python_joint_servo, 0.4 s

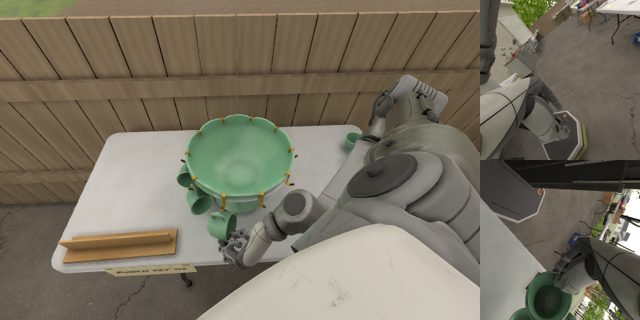R joints 35 75 -111 142 -43 -29 -14, 298 -141 145, 79 34 -51, -56 74 -37, 0, tips 17 42 134, 26 56 135, 7 55 135, -12 47 60. L joints 96 68 -90 116 127 -104 -137, 484 299 352, 0 0 -100, 93 -37 0, 21, tips 14 -25 134, 16 -76 135, 7 -47 80, -11 -43 71. Torso joints 773. Base. Head -38 50. Camera 116 -47 727, 50 -39 -77, -61 -79 0
right.servo_j([0.605, 1.307, -1.930, 2.484, -0.758, -0.507, -0.245])
right.gripper.move(0.000)
right.move_thumb(0.017, 0.042, 0.134)
right.move_index(0.026, 0.056, 0.135)
right.move_middle(0.007, 0.055, 0.135)
right.move_ring(-0.012, 0.047, 0.060)
left.servo_j([1.671, 1.195, -1.568, 2.022, 2.223, -1.823, -2.393])
left.gripper.move(0.021)
left.move_thumb(0.014, -0.025, 0.134)
left.move_index(0.016, -0.076, 0.135)
left.move_middle(0.007, -0.047, 0.080)
left.move_ring(-0.011, -0.043, 0.071)
torso.move(0.773)
base.move(0.000, 0.000, 0.000)
head.move(-0.657, 0.878)

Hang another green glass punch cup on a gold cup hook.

right.servo_j([0.489, 1.370, -1.741, 2.386, -0.900, -0.313, -0.092])
right.move_thumb(0.014, 0.058, 0.128)
right.move_index(0.024, 0.049, 0.133)
right.move_middle(0.006, 0.047, 0.130)
right.move_ring(-0.011, 0.046, 0.060)
left.servo_j([1.671, 1.194, -1.568, 2.021, 2.222, -1.823, -2.393])
left.gripper.move(0.020)
left.move_thumb(0.015, -0.024, 0.134)
left.move_ring(-0.011, -0.044, 0.071)
